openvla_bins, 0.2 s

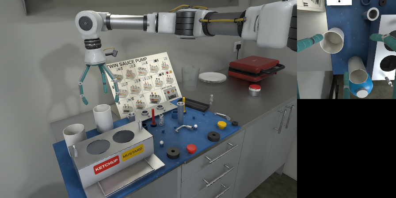R -191 -8 800, 7 90 42, 4 42 -91, 125, tips 0 -68 200, 60 34 200, -60 34 200. Base. Camera 525, -6 -90 -43

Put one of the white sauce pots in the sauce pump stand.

118 141 154 128 128 128 153 128 134 128 123 126 128 133 126 128 128 128 128
